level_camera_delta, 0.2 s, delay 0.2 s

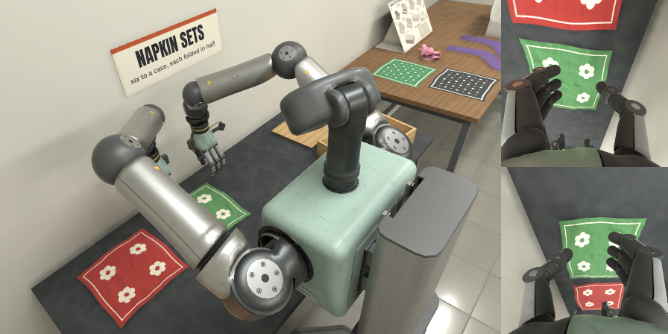R -217 783 967, 1 100 1, 73 0 -68, 54, tips 0 -28 145, 23 44 147, 0 44 147, -23 44 146. L -351 783 828, 1 100 1, -73 0 68, 54, tips 0 28 145, 23 -44 146, 0 -44 146, -23 -45 147. Base. Camera 934, -6 64 77, 100 9 0

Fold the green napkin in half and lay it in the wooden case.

R501500501500500500501t500500500i500501500m500500500r500500500 L501500501500500500501t500500501i500500500m500499500r500500499 B504520503
